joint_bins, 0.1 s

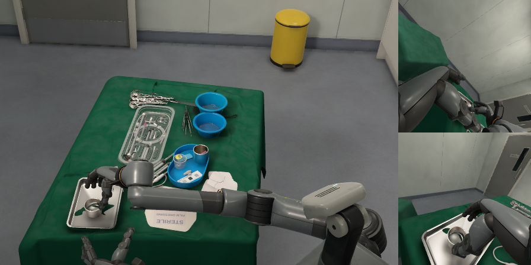R joints 75 4 -46 52 22 -63 79, 770 128 84, 22 36 -90, 96 -25 14, 70, tips 17 3 123, 28 90 125, 6 90 125, -16 90 121. L joints -8 51 -8 144 -6 -51 159, 539 241 183, 80 -60 4, -59 -76 28, 96, tips 17 13 122, 29 -106 123, 6 -107 125, -18 -107 121. Torso joints 527. Camera -238 701 1249, 55 -55 -63, -69 -73 3

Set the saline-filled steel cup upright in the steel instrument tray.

124 139 127 150 129 113 134 187 128 128 128 128 128 128 128 128 128 128 128 128 127 128 128 128 128 129 128 255 128 128 128 128 128 128 128 128 128 128 128 128 128
